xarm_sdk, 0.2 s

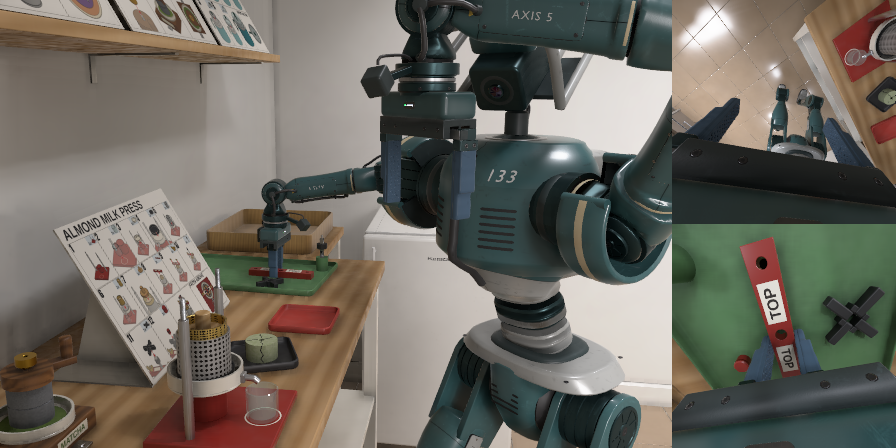R 127 -697 17, 1 -1 -100, 72 69 0, 28. L 376 182 362, 0 0 -100, 0 -100 0, 110. Base. Camera 843 736 491, -52 -83 -21, -85 53 0
right.set_servo_cartesian([126.6, -697.4, 17.1, 179.7, 0.8, 133.7])
right.set_gripper_position(215)
left.set_servo_cartesian([375.6, 181.7, 362.1, 180.0, 0.0, 0.1])
left.set_gripper_position(850)
base.move(0.0, 0.0, 0.0)

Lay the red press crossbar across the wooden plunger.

right.set_servo_cartesian([128.7, -694.6, 27.6, 179.5, 0.6, 134.2])
right.set_gripper_position(152)
left.set_servo_cartesian([375.5, 181.9, 362.4, 180.0, 0.0, 0.1])
base.move(-0.1, 0.0, 0.0)
